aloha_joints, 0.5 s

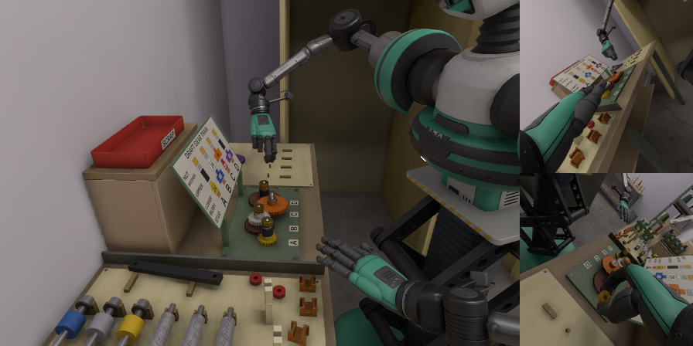R joints -6 109 -14 98 -31 63 73, 377 -403 110, 2 1 -100, 3 100 1, 19, tips 15 30 124, 23 63 124, 7 64 125, -10 43 56, -22 42 51. L joints -1 78 -32 131 125 -18 -80, 319 108 53, 16 -44 -88, -31 83 -47, 28, tips 55 -104 74, 26 -141 101, 5 -153 102, -18 -145 97, -40 -122 85. Torso joints 236. Base. Camera 575 507 547, -16 -87 -47, -98 20 -3
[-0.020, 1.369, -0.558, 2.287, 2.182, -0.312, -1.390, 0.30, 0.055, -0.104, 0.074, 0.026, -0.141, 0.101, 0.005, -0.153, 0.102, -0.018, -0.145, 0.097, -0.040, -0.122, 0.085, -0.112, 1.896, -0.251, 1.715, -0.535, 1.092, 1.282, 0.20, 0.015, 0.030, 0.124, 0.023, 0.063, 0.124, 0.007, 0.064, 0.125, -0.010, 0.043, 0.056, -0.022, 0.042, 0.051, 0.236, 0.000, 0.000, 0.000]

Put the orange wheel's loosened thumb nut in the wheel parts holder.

[-0.021, 1.368, -0.557, 2.286, 2.180, -0.313, -1.389, 0.30, 0.056, -0.104, 0.074, 0.027, -0.143, 0.097, 0.005, -0.153, 0.102, -0.018, -0.145, 0.097, -0.040, -0.122, 0.085, 0.261, 2.064, -0.921, 1.719, -0.061, 0.653, 1.419, 0.04, 0.016, 0.047, 0.119, 0.022, 0.056, 0.122, 0.006, 0.053, 0.120, -0.010, 0.042, 0.056, -0.021, 0.041, 0.051, 0.236, 0.000, 0.000, 0.000]
